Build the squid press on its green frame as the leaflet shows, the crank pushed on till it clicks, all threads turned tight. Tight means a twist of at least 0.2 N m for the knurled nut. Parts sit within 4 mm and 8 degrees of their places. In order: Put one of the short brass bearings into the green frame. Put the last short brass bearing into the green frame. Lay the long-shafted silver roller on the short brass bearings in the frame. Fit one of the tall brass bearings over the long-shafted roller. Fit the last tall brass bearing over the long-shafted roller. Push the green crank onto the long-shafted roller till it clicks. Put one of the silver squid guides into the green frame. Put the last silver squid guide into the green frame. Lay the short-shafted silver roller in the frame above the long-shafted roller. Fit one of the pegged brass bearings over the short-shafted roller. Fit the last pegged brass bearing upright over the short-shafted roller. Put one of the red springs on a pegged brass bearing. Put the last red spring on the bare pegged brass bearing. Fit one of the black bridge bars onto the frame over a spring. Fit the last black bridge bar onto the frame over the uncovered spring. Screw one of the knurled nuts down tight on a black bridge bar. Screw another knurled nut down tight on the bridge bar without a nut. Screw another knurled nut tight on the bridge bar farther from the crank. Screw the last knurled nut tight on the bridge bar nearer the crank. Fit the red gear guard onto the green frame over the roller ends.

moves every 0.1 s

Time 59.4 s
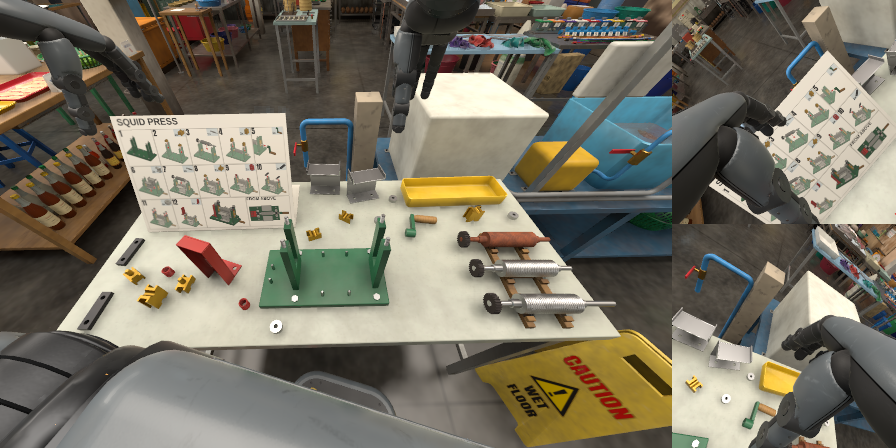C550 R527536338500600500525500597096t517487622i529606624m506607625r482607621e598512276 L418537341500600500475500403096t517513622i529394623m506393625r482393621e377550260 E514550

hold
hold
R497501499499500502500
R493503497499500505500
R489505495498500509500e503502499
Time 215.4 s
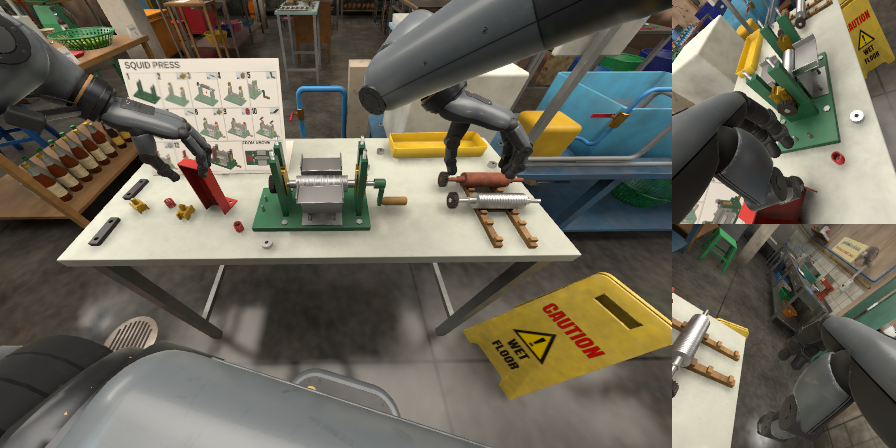C550 R566560334525595479592470475066t517508624i527590625m506590625r484590621e559486270 L429566340500600500410500457032t516478623i526429625m506429625r485429621e377546253 E514550

R514507506502481503500t501521498i499491500m500497500r500496500
R514507506502482503500t500500499i500498500m500497500e523495488
R514507506501482503500t500507499i499492499m500493499e534500491
R514507506501482503500t500490501i500502500m500498500e543505492
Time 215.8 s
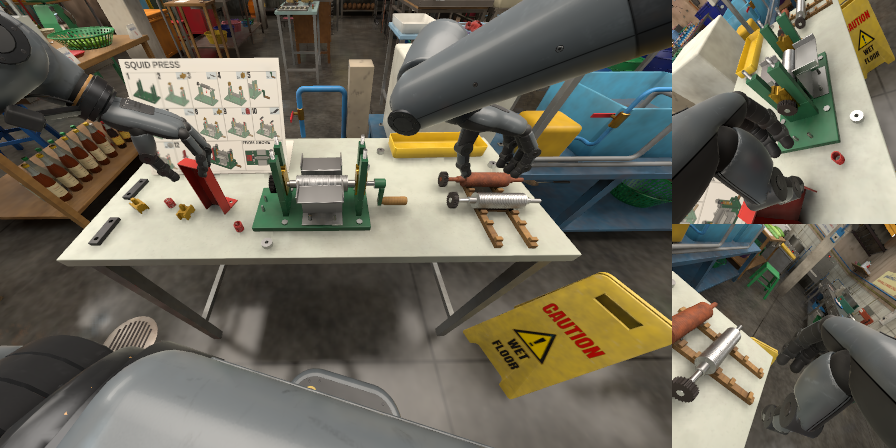C550 R573563337525596489597475505049t517517623i527582625m506584624r484585621e570484265 L429566339500600500410500457032t516478623i526429625m506429625r485429621e377546253 E514550

R515508506502482503500i500502500e546510491
R515508506502482503500t500492500e542511489
R514507506501482503500m500501500e540513488
R514507506500482503500e538514487
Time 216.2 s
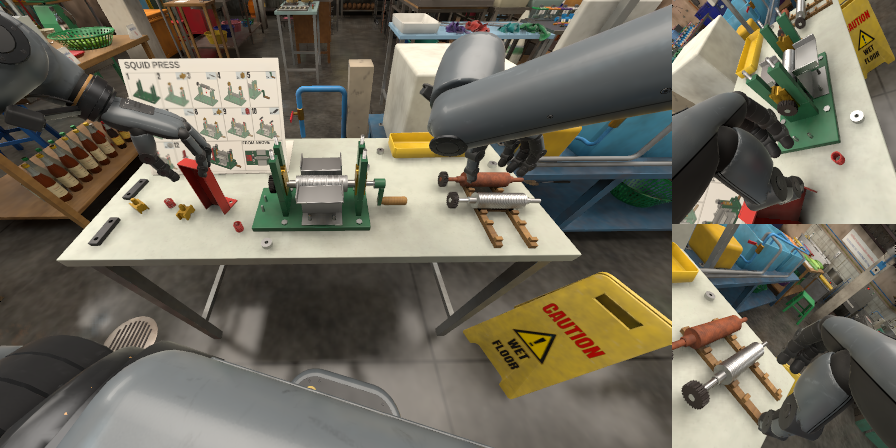C550 R579567340522597497593480531057t517510624i527583625m506584625r484584621e588488261 L429566339500600500410500457032t516478623i526429625m506429625r485429621e377546253 E514550

R515507506500482504500e538517486
R515507506500482504500e536519484
R515507506500482503500e535522484
R515508506500482503500e531521483
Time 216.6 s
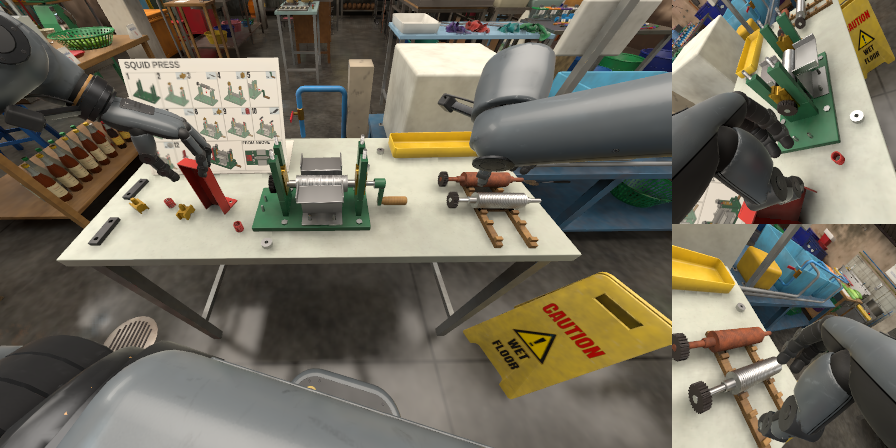C550 R584569342518598502584484552058t517509623i527584625m506584625r484584621e603497254 L429566339500600500410500457032t516478623i526429625m506429625r485429621e376546253 E514550

R514507507500482503500e527519482
R515507507499481503500e525522482
R515507507499482503500e522520482
R515508506499482503500e517515483
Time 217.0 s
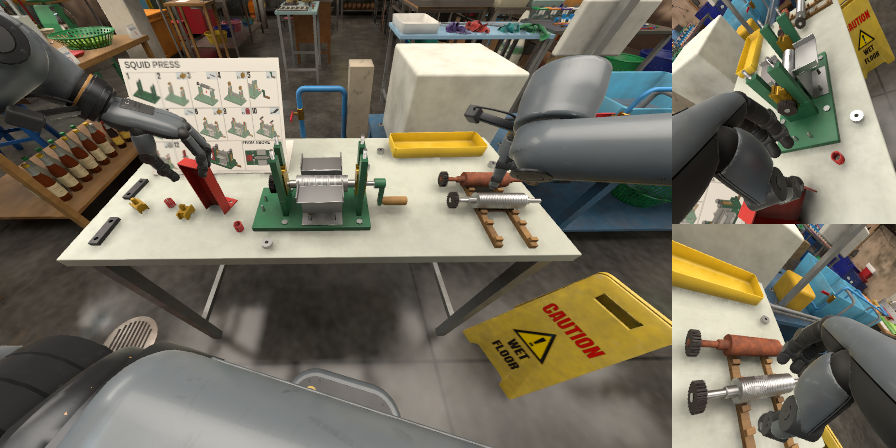C550 R591573346512599504564489576058t517509623i527584625m506584625r484584621e614505247 L429566339500600500410500457032t516478623i526429625m506429625r485429621e377546253 E514550

R515507507499482503500
R515507507498482503500
R514507507498482503500
R514507507498482503500
